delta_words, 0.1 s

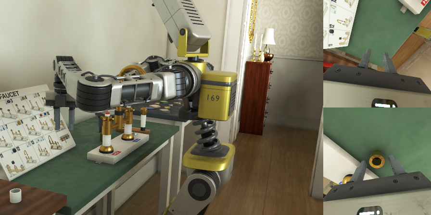R -240 458 1563, 0 100 0, -65 0 76, 64. L -312 320 1131, 1 100 0, 100 -1 -7, 35. Base. Camera 502, 1 20 98, 100 -6 0

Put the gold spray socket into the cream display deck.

R down 14 tipaway 0 L right 0 B500500500
